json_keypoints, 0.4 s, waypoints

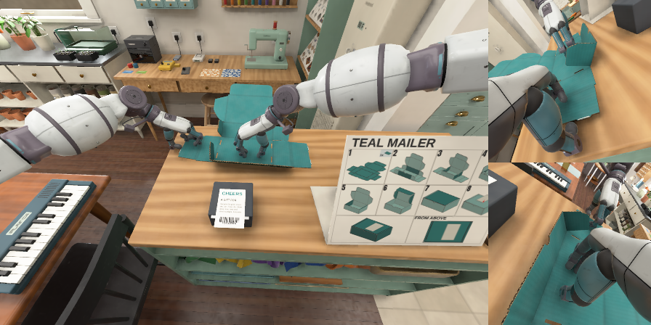R 693 -13 25, 0 -5 -100, 15 99 -5, 37, tips 22 29 153, 29 86 155, 5 87 154. L 745 252 3, 2 -14 -99, -14 98 -14, 30, tips 24 -23 133, 24 -93 135, 8 -54 93. Base. Head 2 49. Camera 205 1 522, 66 2 -75, 3 -100 0
{"right": {"points": [693.1, -7.5, 144.8, 688.4, -41.2, 26.3, 697.2, 15.2, 23.6], "thumb": [21.9, 29.2, 153.0], "index": [29.3, 86.5, 155.1], "middle": [5.4, 86.9, 154.3]}, "left": {"points": [743.3, 269.0, 122.0, 742.0, 276.0, -0.3, 748.7, 227.5, 6.9], "thumb": [24.4, -23.5, 133.0], "index": [24.4, -92.7, 135.0], "middle": [8.4, -54.0, 93.4]}, "base": [0.0, 0.0, 0.000], "head": [0.031, 0.850]}

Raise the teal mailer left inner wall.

{"right": {"points": [694.1, -4.6, 121.8, 688.0, -48.7, 5.3, 698.5, 18.0, -0.7], "thumb": [22.0, 29.4, 153.0], "index": [30.9, 106.6, 156.5], "middle": [5.5, 86.9, 154.8]}, "left": {"points": [745.6, 264.5, 118.1, 744.2, 271.7, -4.1, 750.8, 223.9, 2.7], "thumb": [23.3, -23.5, 134.0], "index": [24.2, -92.7, 134.9], "middle": [8.4, -54.1, 93.4]}, "base": [-0.8, -0.2, 0.000], "head": [0.033, 0.849]}
